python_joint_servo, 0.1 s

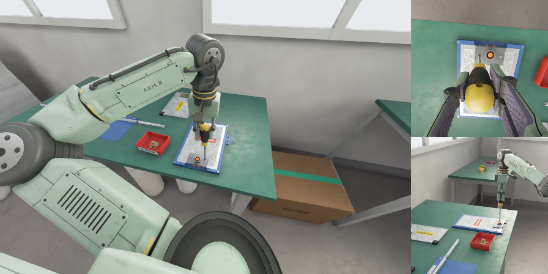R joints -82 107 62 122 -119 -103 -51, 560 98 189, 0 0 -100, -6 100 0, 31. Torso joints 561. Base. Head 13 47. Camera 233 18 530, 67 16 -73, 23 -97 0
arm.servo_j([-1.436, 1.859, 1.088, 2.135, -2.082, -1.796, -0.894])
arm.gripper.move(0.031)
torso.move(0.561)
base.move(0.000, 0.000, 0.000)
head.move(0.231, 0.818)

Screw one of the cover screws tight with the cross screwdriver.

arm.servo_j([-1.430, 1.848, 1.088, 2.144, -2.075, -1.798, -0.405])
arm.gripper.move(0.022)
